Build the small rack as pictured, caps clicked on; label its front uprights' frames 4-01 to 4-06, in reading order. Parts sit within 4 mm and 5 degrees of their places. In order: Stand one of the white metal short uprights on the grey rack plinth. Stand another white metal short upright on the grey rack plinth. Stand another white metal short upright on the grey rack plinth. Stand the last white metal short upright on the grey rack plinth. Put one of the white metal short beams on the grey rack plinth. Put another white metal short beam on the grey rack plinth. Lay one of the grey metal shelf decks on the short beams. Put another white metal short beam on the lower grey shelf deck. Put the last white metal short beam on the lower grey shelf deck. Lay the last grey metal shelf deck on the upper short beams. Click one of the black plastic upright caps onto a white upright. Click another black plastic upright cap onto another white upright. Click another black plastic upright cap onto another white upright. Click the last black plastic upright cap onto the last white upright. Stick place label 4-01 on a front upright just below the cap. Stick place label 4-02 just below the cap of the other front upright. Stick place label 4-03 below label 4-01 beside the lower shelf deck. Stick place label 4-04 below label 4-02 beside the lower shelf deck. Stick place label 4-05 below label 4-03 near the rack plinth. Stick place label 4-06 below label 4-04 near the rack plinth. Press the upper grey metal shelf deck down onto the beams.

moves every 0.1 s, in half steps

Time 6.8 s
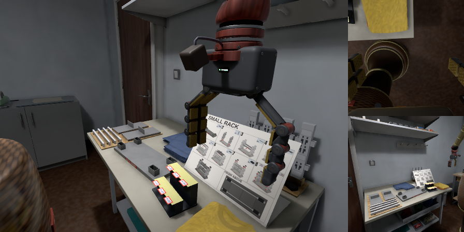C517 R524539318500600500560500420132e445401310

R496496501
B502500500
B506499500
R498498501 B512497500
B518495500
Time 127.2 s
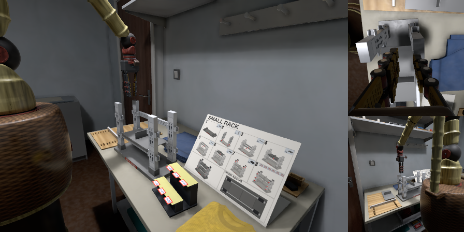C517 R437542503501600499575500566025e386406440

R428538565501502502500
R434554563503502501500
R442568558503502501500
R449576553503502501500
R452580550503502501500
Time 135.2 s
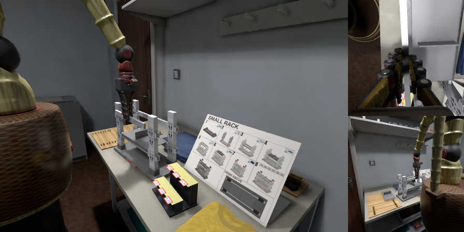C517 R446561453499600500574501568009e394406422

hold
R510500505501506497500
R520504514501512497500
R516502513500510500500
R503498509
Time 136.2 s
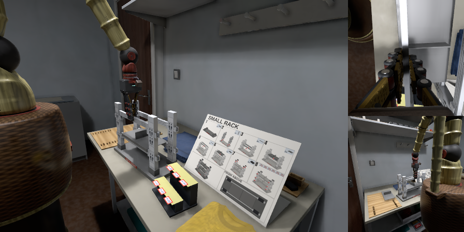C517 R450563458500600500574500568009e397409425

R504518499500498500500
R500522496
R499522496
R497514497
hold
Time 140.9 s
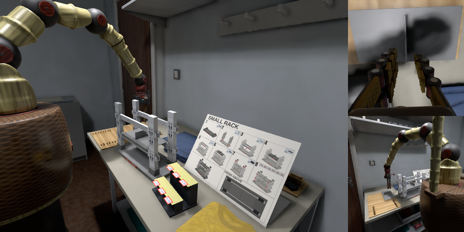C517 R444596545500600500581500559030e405453480

hold
hold
R500526496
R500556496
R500568494
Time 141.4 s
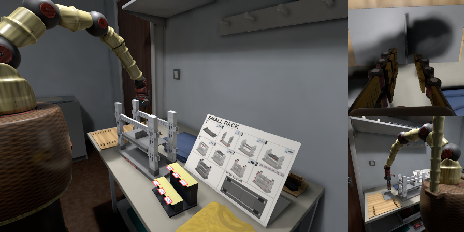C517 R444603545500600500581501559030e406458482

R501556497
R499550496
R498546494
R499526496
R499506496
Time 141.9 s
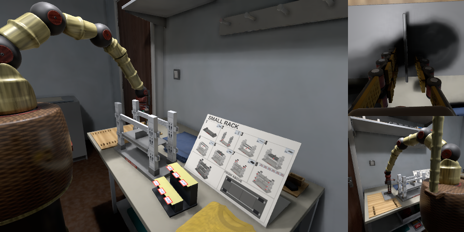C517 R444616545500600500581501559030e408468485

hold
R499496496500502500471
hold
hold
hold
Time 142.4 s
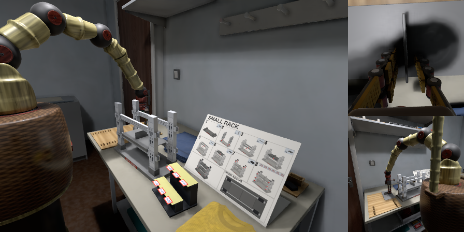C517 R444616545500600500582500558030e408468485

hold
hold
hold
hold
hold
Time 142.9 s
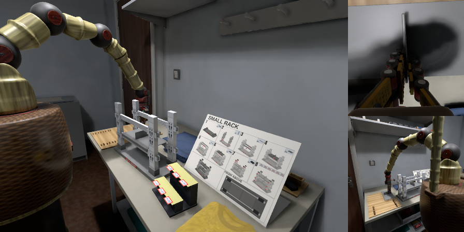C517 R444616545500600500581500558004e408468485

hold
R499490496
R499464496
R499430498
R497400497503506501500
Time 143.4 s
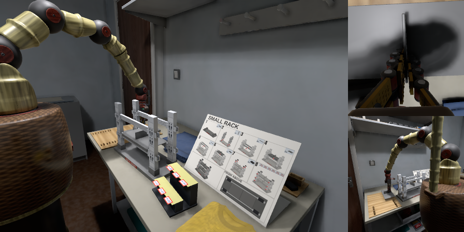C517 R444610545500600500581500558004e407462483

R493386494501514502500
R493380492500522500500
R491382493500526500500
R491384493498530501500
R490382489499530503500
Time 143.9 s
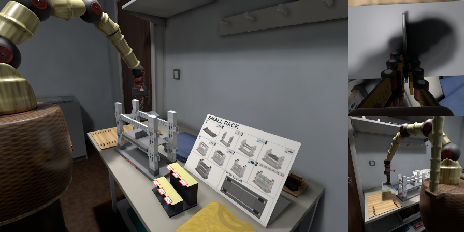C517 R442580543500600501592500540004e401440475

R491382482501530502500
R491384471500532500500
R492390456498534501500
R492396443498534501500
R494404432501534502500
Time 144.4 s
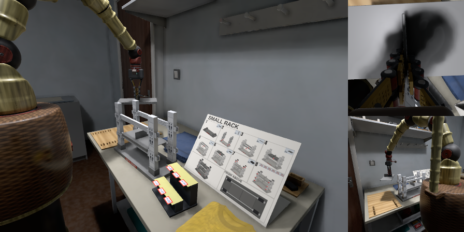C517 R440551534500600501599500511004e394420461

R495412423501534502500
R495424412498532501500
R494434404498530501500
R492446397498530501500
R488458392498530501500
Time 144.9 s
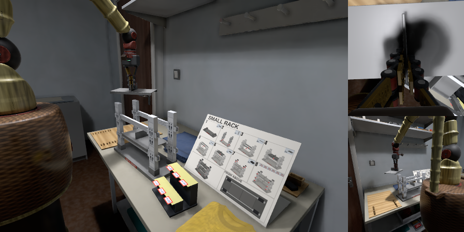C517 R438533511500600501598500482004e385404440

R482474387498530501500
R477486387498528501500
R474498388498524501500
R472504389498524501500
R470512390498524501500
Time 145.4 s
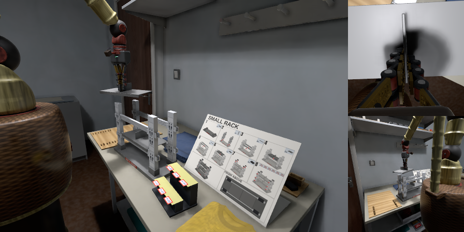C517 R431531481500600501591500458004e375396421

R468518390498522501500
R467524393500520500500
R465530394500518500500
R467532395498518501500
R469532394497520499500
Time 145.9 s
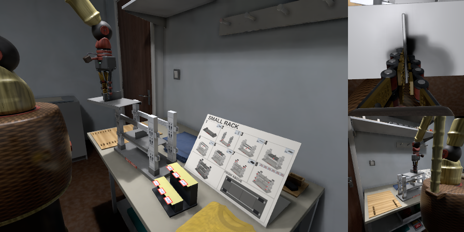C517 R423539453500600501581501442004e365394409

R474534395497522499500e476506475
R483538402498522501500
R518536438498520501500
R556526485497516499500
R578514533
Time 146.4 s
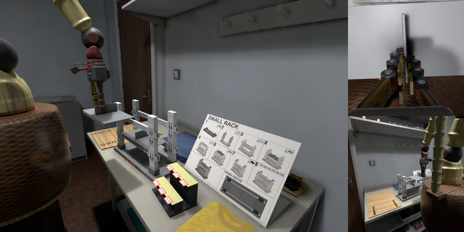C517 R424549435500600500569501428004e369397407

R585504562
R583502574
R578506573
R571510565
R565510559
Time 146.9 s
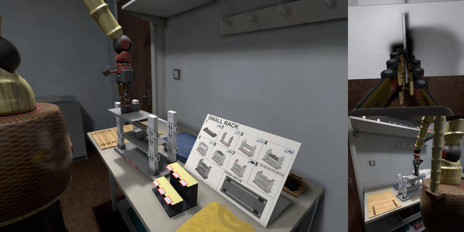C517 R446552453499600499568500427004e388403420

R557508551
R548506542
R525502523
R508496505
R499494496
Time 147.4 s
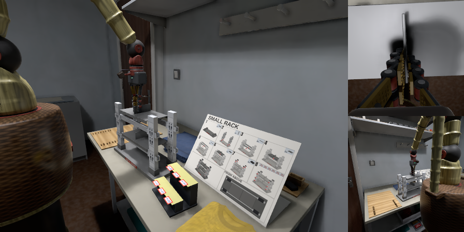C517 R456554463500600500569500427004e396407426

R496494495502502499500
hold
R502498499
R502508499
R502516499500502500500
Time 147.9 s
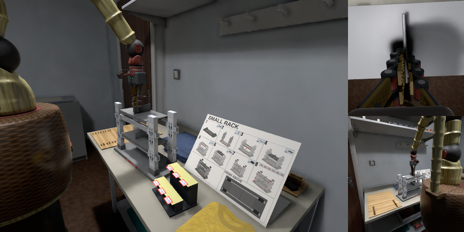C517 R456555463500600500568500427004e397408426

R501518497
R501514497
R499514498
R497514499
R497508497
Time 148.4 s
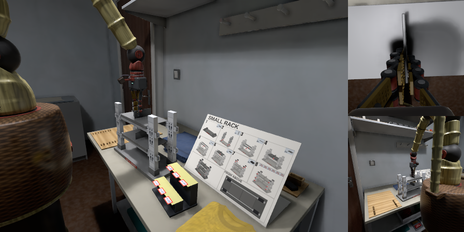C517 R457561463500600500567500426004e400411428

R499500496
hold
hold
R499500498500500500520
hold
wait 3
